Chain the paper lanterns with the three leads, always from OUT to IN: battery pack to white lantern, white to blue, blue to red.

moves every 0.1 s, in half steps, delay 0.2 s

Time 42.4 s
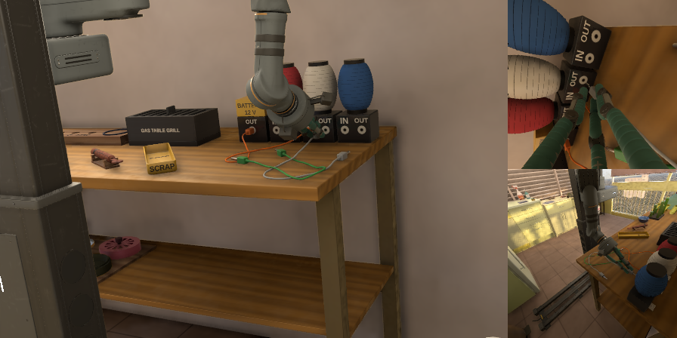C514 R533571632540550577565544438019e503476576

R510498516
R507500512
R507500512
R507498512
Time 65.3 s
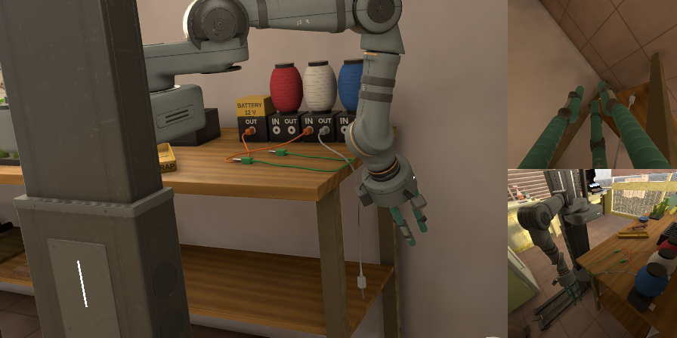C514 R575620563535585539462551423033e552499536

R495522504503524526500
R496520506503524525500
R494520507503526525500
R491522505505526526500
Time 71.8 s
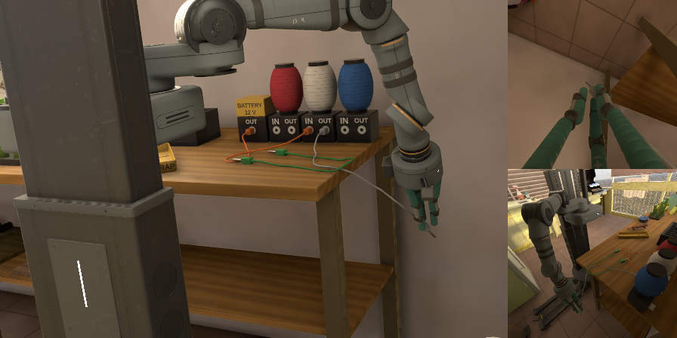C514 R586615572521589540428542445019e547496536

R501428515501472474500
R496430518499472475500e466454489
R493432522499474475500e468454493
R491434522499474475500e470454494
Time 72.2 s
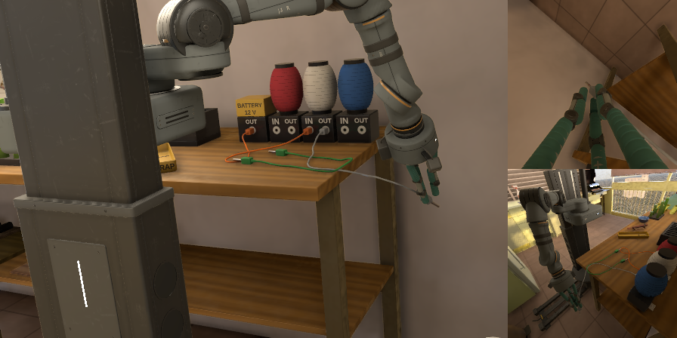C514 R587599574531584544451554431019e538486532

R487432524499472475500e470456494
R482438526499472473500e472458500
R479438529499472473500e476456504
R474442533499472475500e479464506
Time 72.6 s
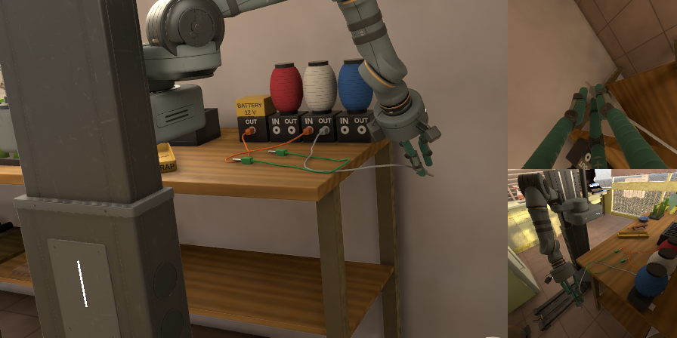C514 R585584579537578550477560423019e531476530

R467448538499472475500e473466508
R462454542500472472500e481470518
R454466544499472475500e486476524
R451476548499474475500e486486531
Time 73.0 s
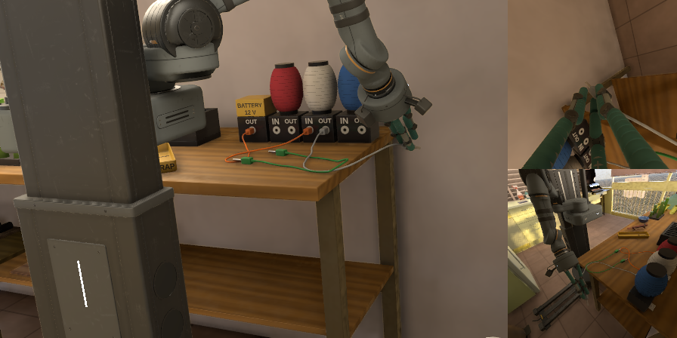C514 R579571586542571557505561421019e525467531

R448486549499474475500e488496536
R448494549499472473500e497506544
R446502550499472473500e498512548
R445504548501474474500e499518549
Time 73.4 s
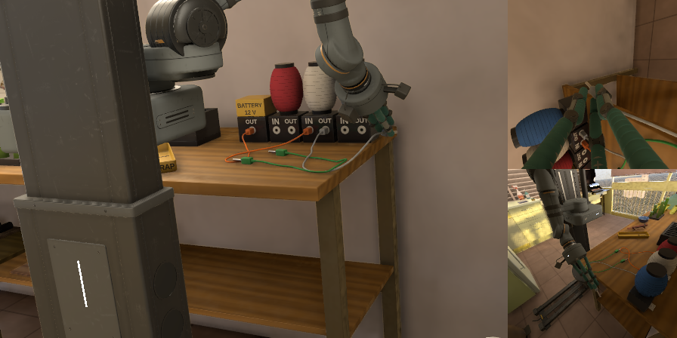C514 R568565596543563565533556424019e522463538

R443506548499474475500e500524558
R440508556499480481500e487524564
R439512565500486487500e473524572
R447516566
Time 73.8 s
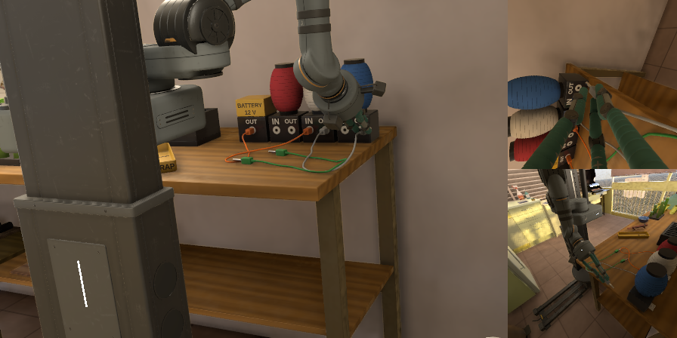C514 R556566607541555573558546433019e521467549

R463518561
R480516545500500500500
R493512528
R498504513
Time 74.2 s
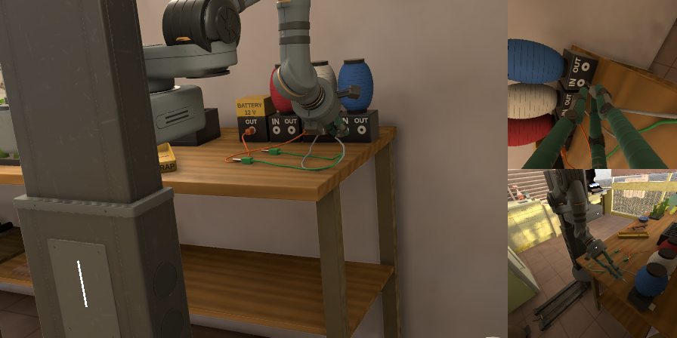C514 R545569621539553575565543437019e515472564

hold
R500500500
hold
R501500502
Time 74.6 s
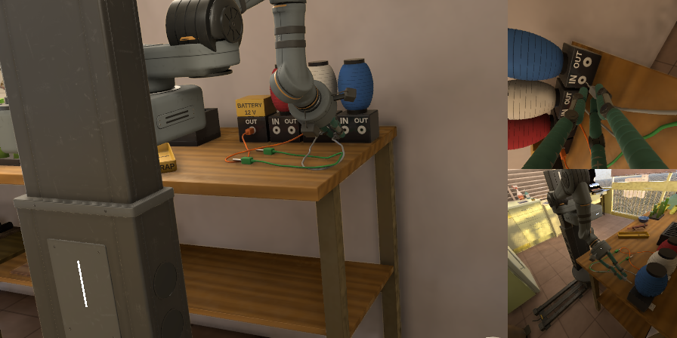C514 R545571625539553575565542437019e514473567

R504498511502498499500
R507498519
R507500519
R507500514
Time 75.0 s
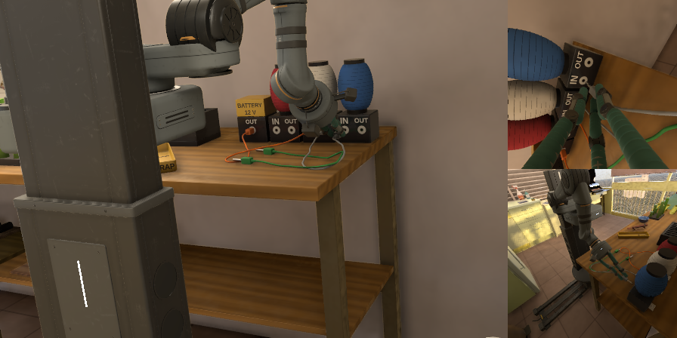C514 R545570626539552576565543437019e514473567

R509498512
R507498512
R508500516
R509500520
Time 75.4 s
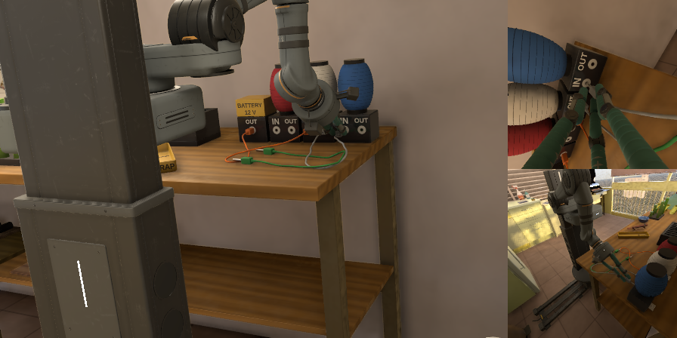C514 R547570630539552576565543438019e515474569

R509498520
R513498525
R514496527
R515496529
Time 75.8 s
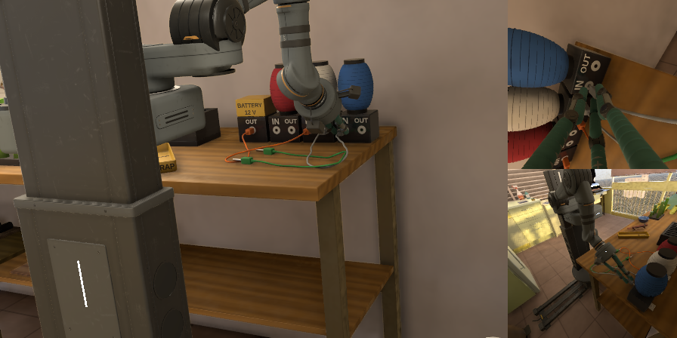C514 R548570633538553576565543437019e515474570

R517496534
R518496538
R517496534
R516496532
